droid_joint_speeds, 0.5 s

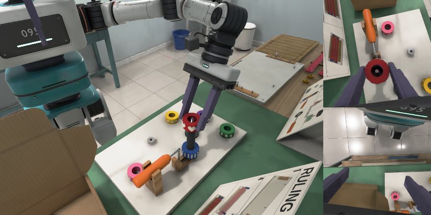R joints 142 22 -93 99 -40 98 -100, 301 -49 380, 0 0 -100, 0 100 0, 128. L joints 100 44 -96 60 117 -86 113, 588 279 177, 5 -38 -92, -99 -11 0, 53. Torso joints 345. Base. Camera 889 10 549, -67 39 -63, 54 84 -5

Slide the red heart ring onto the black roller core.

[0.00, 0.00, 0.00, 0.00, 0.00, 0.00, 0.00, 0.00, -0.16, 0.02, 0.01, 0.04, -0.05, 0.15, -0.04, 0.67, 0.000, 0.000, 0.000, 0.000]
